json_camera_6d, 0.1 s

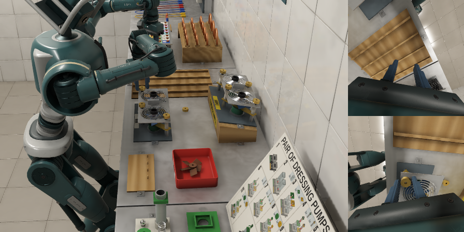R -130 -121 1866, 2 87 49, 93 -20 32, 32. L -100 -301 2023, 0 86 51, -75 -34 57, 42. Base. Camera 942, 0 -86 -51
{"right": {"position": [-0.130, -0.121, 1.866], "rotation": [-0.371, -0.455, 0.810, 0.928, -0.196, 0.316], "gripper": 0.032}, "left": {"position": [-0.100, -0.301, 2.023], "rotation": [-0.666, 0.378, -0.643, -0.746, -0.344, 0.571], "gripper": 0.042}, "base": [0.000, 0.000, 0.000]}

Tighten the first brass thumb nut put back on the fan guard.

{"right": {"position": [-0.131, -0.121, 1.866], "rotation": [-0.780, -0.303, 0.547, 0.625, -0.395, 0.673], "gripper": 0.032}, "left": {"position": [-0.100, -0.301, 2.023], "rotation": [-0.666, 0.378, -0.643, -0.746, -0.344, 0.571], "gripper": 0.042}, "base": [0.000, 0.000, 0.000]}
